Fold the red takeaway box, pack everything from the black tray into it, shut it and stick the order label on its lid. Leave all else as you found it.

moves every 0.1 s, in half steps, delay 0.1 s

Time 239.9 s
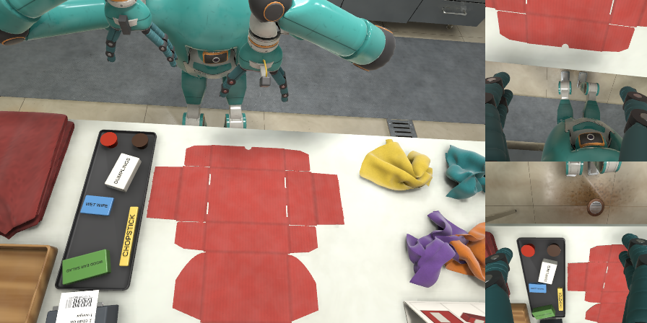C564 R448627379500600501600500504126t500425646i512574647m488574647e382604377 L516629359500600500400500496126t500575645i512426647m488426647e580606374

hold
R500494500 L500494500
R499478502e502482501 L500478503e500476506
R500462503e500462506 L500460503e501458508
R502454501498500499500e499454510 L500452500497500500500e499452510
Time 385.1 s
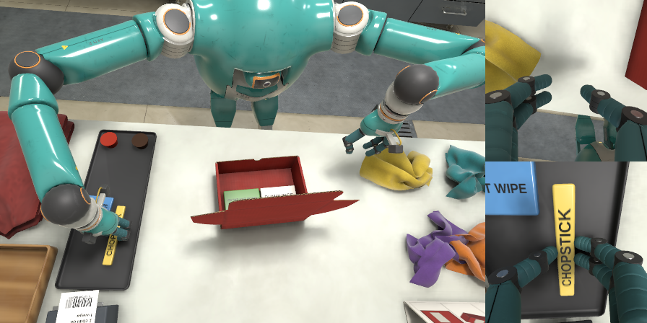C564 R431683286500600500600500499018t500482645i512517646m488516646e399617354 L588652335500600495401500489034t500526645i512475646m488475647e649611376

R502442501500498500500
R506422505500496500500
R518418513500490500500
R549432531500472500500
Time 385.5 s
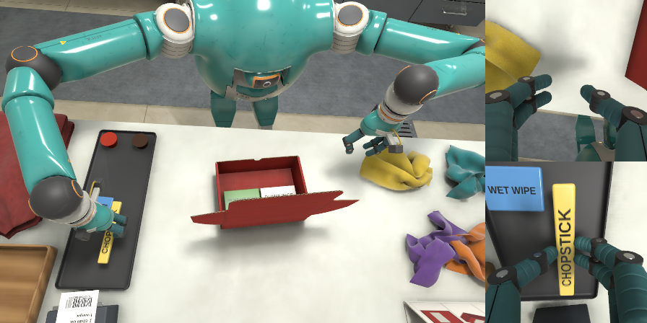C564 R433667287500600500600500503018t500482645i512517646m488516646e399613354 L588652335500600495401500489034t500526645i512475646m488475647e649611376

R581452550500454500500
R596466560502446501500
R602474565502442501500e513486488
R606478566500440500500
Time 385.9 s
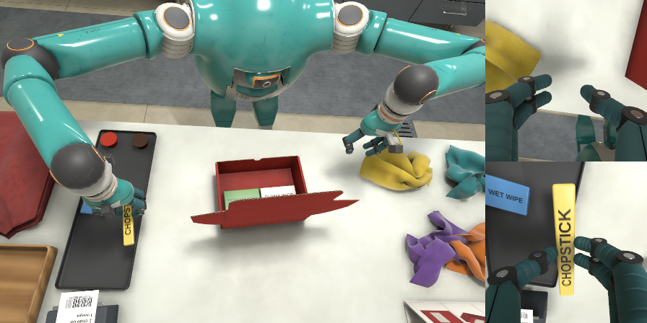C564 R449659297500600500593501536018t500482645i512517646m488516646e401610353 L588652336500600495401500489034t500526645i512475646m488475647e649612376

R609480561501440498500
R614488542503438500500
R621498521503438500500
R624504508500440500500
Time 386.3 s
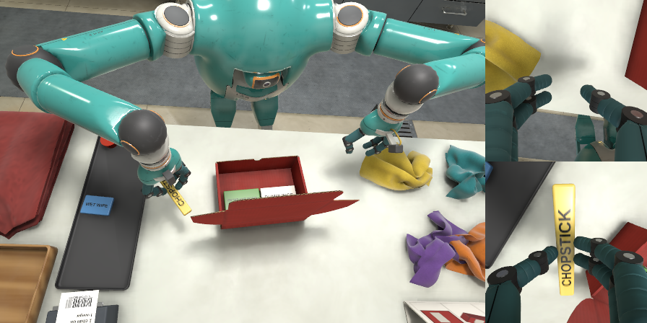C564 R477656309499600500562500578018t500482645i512517646m488516646e411611342 L588652336500600495401500489034t500526645i512475646m488475647e649612376

R625506501500440500500
R625506498500442500500
R623508497501442498500e605506447
R619508499500444497500
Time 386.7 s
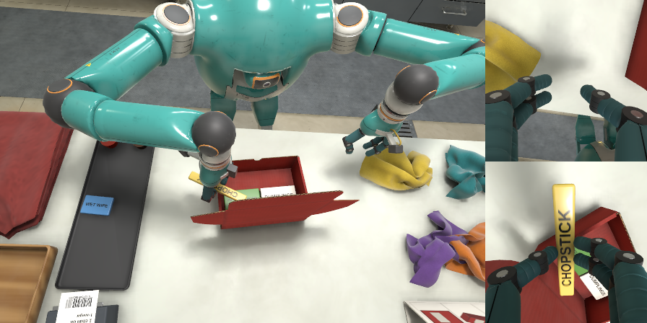C564 R502657309499600500527500596018t500482645i512517646m488516646e434613328 L588652335500600495401500489034t500526645i512475646m488475647e649611376

R609506501498448499500
R585506499498458499500
R559504498498472499500
R530502499498486499500
